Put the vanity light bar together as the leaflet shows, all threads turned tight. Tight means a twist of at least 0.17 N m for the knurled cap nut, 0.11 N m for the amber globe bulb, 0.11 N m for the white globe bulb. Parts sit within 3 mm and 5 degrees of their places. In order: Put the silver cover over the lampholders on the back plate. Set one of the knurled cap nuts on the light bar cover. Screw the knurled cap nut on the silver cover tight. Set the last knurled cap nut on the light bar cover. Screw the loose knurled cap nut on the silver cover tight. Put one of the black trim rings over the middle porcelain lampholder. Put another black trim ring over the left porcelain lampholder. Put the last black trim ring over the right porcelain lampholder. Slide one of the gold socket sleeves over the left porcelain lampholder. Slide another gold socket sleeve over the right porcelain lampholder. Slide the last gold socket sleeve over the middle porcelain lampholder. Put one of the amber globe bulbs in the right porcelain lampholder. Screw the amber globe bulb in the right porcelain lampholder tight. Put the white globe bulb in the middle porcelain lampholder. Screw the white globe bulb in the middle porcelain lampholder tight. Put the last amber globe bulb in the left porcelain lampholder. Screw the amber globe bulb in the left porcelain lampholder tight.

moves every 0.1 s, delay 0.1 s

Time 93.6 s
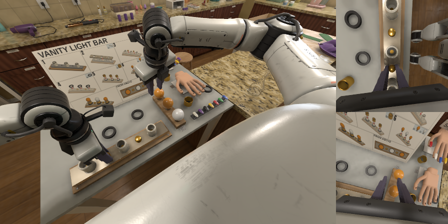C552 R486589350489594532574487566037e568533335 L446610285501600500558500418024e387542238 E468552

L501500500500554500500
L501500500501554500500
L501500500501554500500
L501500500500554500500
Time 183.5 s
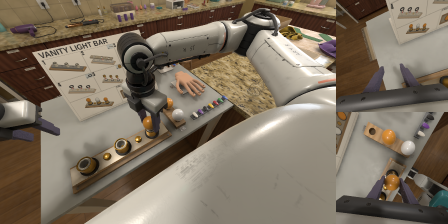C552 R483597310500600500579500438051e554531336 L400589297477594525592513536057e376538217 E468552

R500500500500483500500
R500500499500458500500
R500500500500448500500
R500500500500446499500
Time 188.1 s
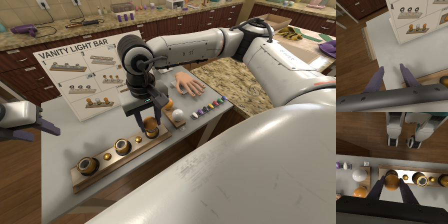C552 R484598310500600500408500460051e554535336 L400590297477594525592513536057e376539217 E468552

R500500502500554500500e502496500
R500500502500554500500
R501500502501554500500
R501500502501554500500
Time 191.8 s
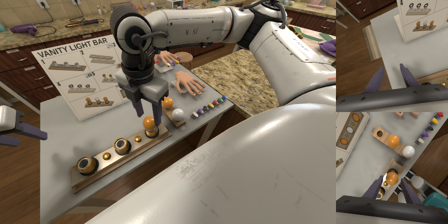C552 R484586310499600501586501449064e554525335 L391588291477594525592513536057e374539208 E468552

R506490504499483499500 L484500490499499501500
R507492505500482500513 L489501494
R509494506500482500500 L494500497
R510496507500483500500
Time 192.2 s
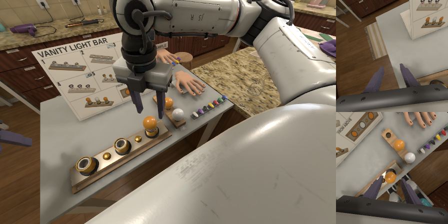C552 R486580312500600500596500473064e557524335 L383588286476594524592514537057e373538201 E468552

R511498507500483500500
R511499507500482500500
R511500507500482500500
R511500507500482499500
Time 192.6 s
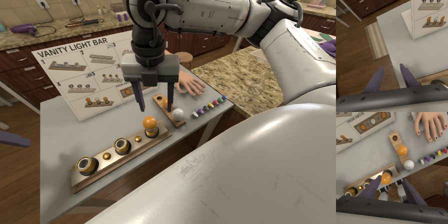C552 R491579315500600500600500500077e562525335 L383588286476594524592514537057e373538200 E468552

R511501507500483499500
R510502507500483500500e513499498
R511502507500482500500e513501498
R511502507500482500500e512503498
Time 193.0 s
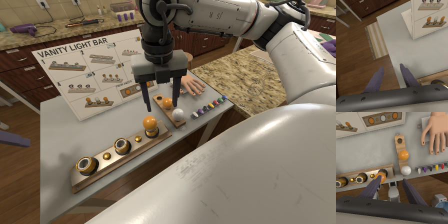C552 R495580318500600500596500526077e567526334 L383588286476594524592514537057e373538200 E468552

R511503507500482500500
R510503507500483500500
R510503507500483500500
R510503507500482500500
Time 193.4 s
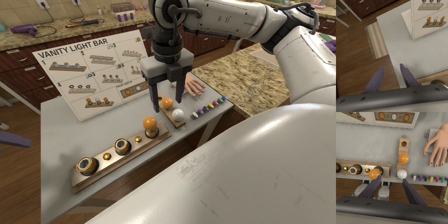C552 R500581320500600500587500549077e573529333 L383589286476594524592514537057e373539200 E468552

R510504506500482500500
R510505506500483500500
R510505506500483500500
R510506506500482500500
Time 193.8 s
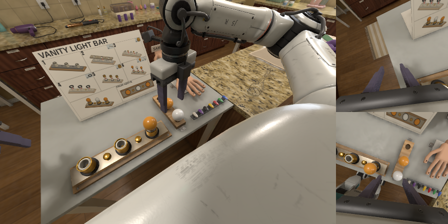C552 R505583324500600500569500573077e578531332 L383589286476594524592514537057e373539200 E468552

R509507506500482500500
R508508506500482500500
R507509505500482500500
R506510504500483500500
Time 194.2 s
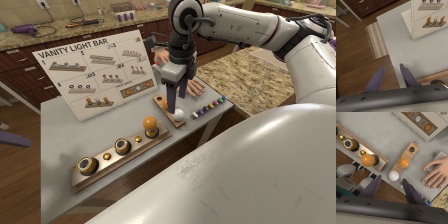C552 R509586326500600499546501589077e582533330 L383589286476594524592514537057e373539200 E468552

R504510502500485500500
R502510501500488500500
R500511500500493500500
R500511500500497500500
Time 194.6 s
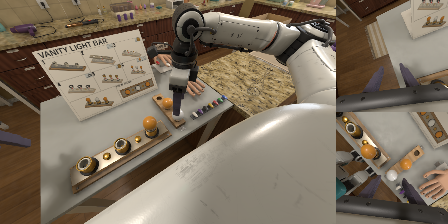C552 R510590327500600499526501597077e585535329 L383589286476594524592514537057e373539200 E468552

R500508500
hold
hold
hold
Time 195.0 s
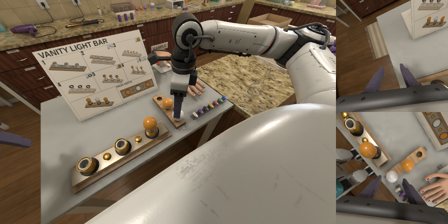C552 R511594328500600499522501598077e585536329 L383589286476594524592514537057e373539200 E468552

hold
R500506500
R500514500
R501522500
R501525500501501500500
